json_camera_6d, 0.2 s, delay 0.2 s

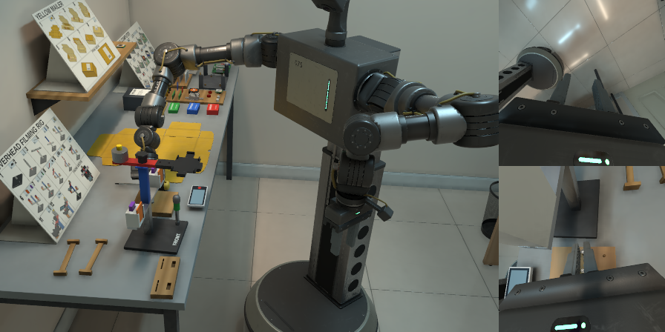R -333 112 1666, 7 98 -20, -99 4 -14, 8. L 220 186 1179, -4 86 51, -79 29 -55, 42. Base. Camera 1002, 4 -86 -50
{"right": {"position": [-0.333, 0.112, 1.666], "rotation": [0.128, -0.206, -0.970, -0.989, 0.041, -0.139], "gripper": 0.008}, "left": {"position": [0.220, 0.186, 1.179], "rotation": [0.616, 0.417, -0.668, -0.787, 0.287, -0.546], "gripper": 0.042}, "base": [0.000, 0.000, 0.000]}

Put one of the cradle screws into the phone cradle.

{"right": {"position": [-0.346, 0.035, 1.600], "rotation": [0.128, -0.205, -0.970, -0.989, 0.043, -0.140], "gripper": 0.000}, "left": {"position": [0.220, 0.186, 1.179], "rotation": [0.616, 0.417, -0.668, -0.787, 0.287, -0.546], "gripper": 0.042}, "base": [0.000, 0.000, 0.000]}
